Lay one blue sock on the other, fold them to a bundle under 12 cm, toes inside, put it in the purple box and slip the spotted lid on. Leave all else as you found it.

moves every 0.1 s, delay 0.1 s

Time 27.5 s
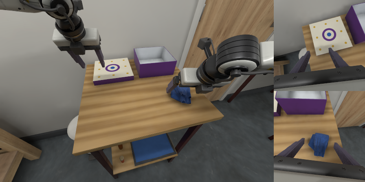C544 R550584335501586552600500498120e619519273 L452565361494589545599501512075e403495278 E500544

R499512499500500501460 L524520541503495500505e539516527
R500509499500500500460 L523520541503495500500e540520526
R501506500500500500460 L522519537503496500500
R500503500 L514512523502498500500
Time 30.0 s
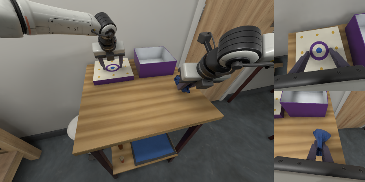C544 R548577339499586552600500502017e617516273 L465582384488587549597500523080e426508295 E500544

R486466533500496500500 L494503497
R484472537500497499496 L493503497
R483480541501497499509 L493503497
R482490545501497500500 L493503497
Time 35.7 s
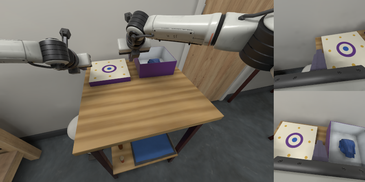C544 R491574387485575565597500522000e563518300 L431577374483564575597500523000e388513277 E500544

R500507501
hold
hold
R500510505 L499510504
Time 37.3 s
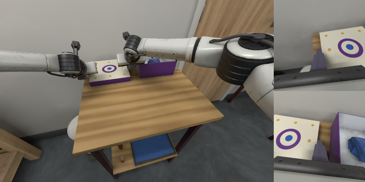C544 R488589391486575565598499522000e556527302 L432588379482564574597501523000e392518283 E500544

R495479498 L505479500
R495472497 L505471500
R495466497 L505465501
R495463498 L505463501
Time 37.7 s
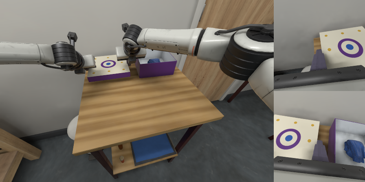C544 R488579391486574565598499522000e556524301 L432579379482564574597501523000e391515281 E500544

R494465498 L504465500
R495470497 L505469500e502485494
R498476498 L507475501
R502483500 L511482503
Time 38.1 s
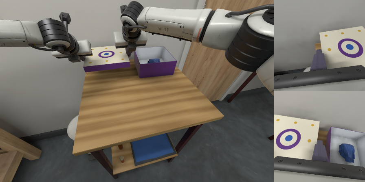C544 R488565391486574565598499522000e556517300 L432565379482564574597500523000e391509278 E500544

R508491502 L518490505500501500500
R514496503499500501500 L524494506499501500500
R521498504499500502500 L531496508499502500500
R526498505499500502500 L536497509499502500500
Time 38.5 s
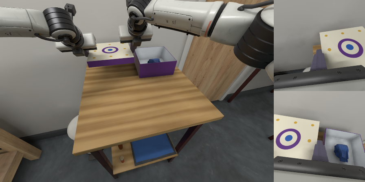C544 R495562393486575565598500521000e559515299 L439561381482565574597501523000e396506280 E500544

R532499507498500502500 L541497510499502500500
R535499508 L545496512499502500500
R539499508498500502500 L548496513499502501500
R541500509498500502500 L551496513499502501500
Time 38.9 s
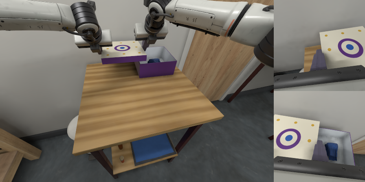C544 R511562397486576564598502520000e570516299 L455560386482566573598503521000e408505288 E500544

R541500510498500502500 L552496513499502500500
R541499510498501502500 L551498513499502500500
R539499509 L549498513499502500500
R537500508498500501500 L547498512499502501500
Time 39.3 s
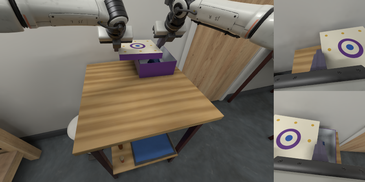C544 R531562402485577562598504518000e580518297 L475559392482568571598505520000e428506295 E500544

R533501508498500502500 L543499511499502501500
R529501507 L539500509499502500500
R523501506499500501500 L534500508
R517500504499500501500 L528500507500502500500
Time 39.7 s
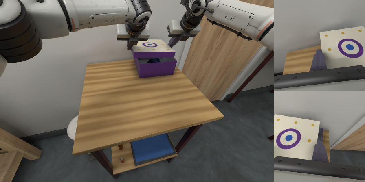C544 R547563405485578561598506517000e585521296 L490559396482569570598507518000e447511297 E500544

R510500502 L520500504
R504499501 L514500502
R499499500 L509500501
hold
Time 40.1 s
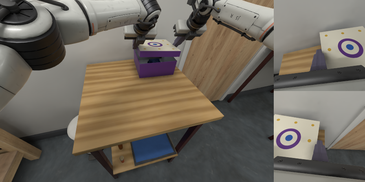C544 R553563407485579560598506516000e586522296 L496559398482569570598508517000e457514297 E500544

hold
hold
R496503500 L503504500
R497507500 L502509500
R497510500 L501511500
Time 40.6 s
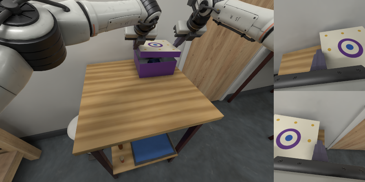C544 R553564407485579560598506516000e587522296 L497560398483569570598507517000e457515297 E500544

R496509499 L501510500
R494505498 L499506499
R491502497 L496502497
R491500495 L496499496
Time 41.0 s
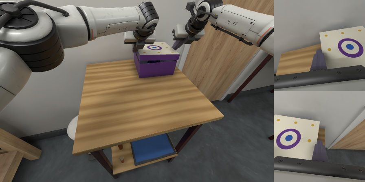C544 R552567407485579560598506516000e587524296 L496563398483569570598507517000e455516297 E500544

R494499494 L499500495
R496499493500500500500 L501502494501500499500
R496500493501500499500 L501503493502500498500
R496501495503499498500 L500506494503500497500
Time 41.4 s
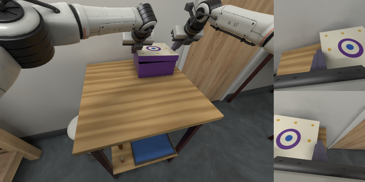C544 R551568405486578560599506516000e589523295 L494564396483569571598506517000e451514298 E500544

R496502496504499498500 L500509496504500497500
R496503497504499498500 L501511497504501497500e490497500
R496504498504499498500 L501511498504501497500
R496506498 L501510498
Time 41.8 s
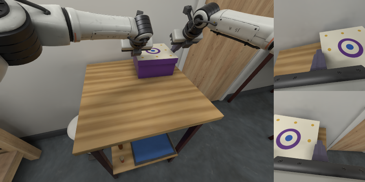C544 R550569403488575565599501517000e593523294 L494568394486565575598501517000e446513298 E500544

R497508499 L502511499
R497509499 L503510500500500499500
R497508499 L503508500
R497505499 L502505499
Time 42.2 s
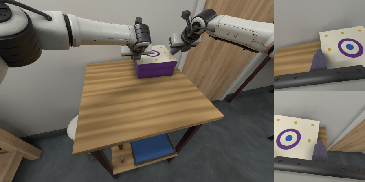C544 R550573403489575566599500517000e594525293 L493572394486564576598500518000e444514298 E500544

hold
R497501499500499500500
hold
hold
R500500500e501495498 L499501499
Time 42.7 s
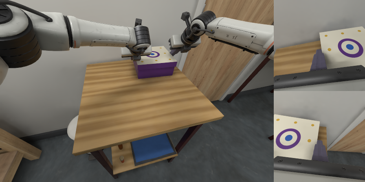C544 R550573403489574566599500517000e594525293 L493573394486564576598500518000e444514299 E500544

R504500500e502497499 L496501498
R508496501500500500500 L492497499
R510492500 L490491498
R509481494 L492481492
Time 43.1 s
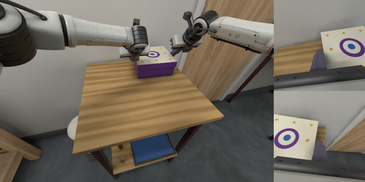C544 R552572403489574566598500517000e595524293 L491572394487564576598500517000e442514298 E500544

R509472486500500500532 L496473483500500500532
R512468475 L499469472
R513470466500500500540 L500470463500500500540
R513475459500500500540 L501474457499500500540
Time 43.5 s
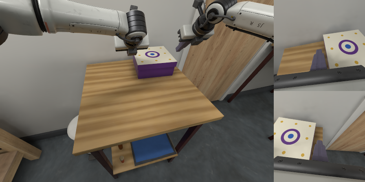C544 R556562397489574566599500517000e601520288 L490562386487564576599499517000e436506295 E500544

R513480455500500500540 L503480454499500500540
R512485453499500500540 L505485452499500500540
R511488453499500500540 L506489452500499501540
R508492458499500500540 L505492458500499500540
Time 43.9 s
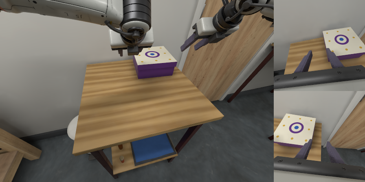C544 R562552376489574566599499517069e615517276 L491552364488564576599499517069e430496289 E500544

R506496466499500500540e517499477 L505495466499500500540
R503499481499500500530 L503498481499500500530
R501500493
hold
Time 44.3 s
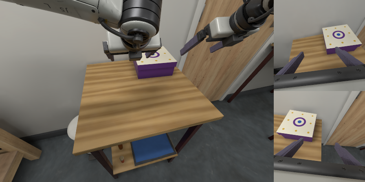C544 R565550364489574566599499517128e622516266 L493550352488564576599499517128e430491286 E500544

L500501500
hold
hold
hold
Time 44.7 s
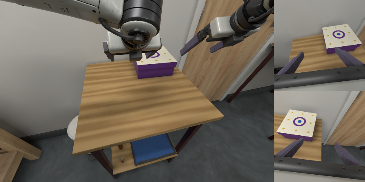C544 R565550364489574566599500517128e622516266 L493550352487564576599499517128e430491286 E500544

hold
hold
hold
hold
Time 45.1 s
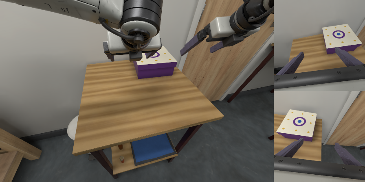C544 R565550364489574566599499517128e622516266 L493550352487564576599499517128e430491286 E500544

hold
hold
hold
hold
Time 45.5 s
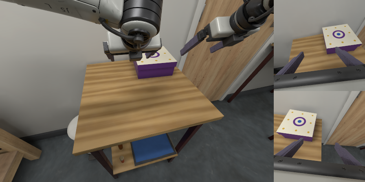C544 R565550364489574566599499517128e622516266 L493550352487564576599499517128e430491286 E500544

done
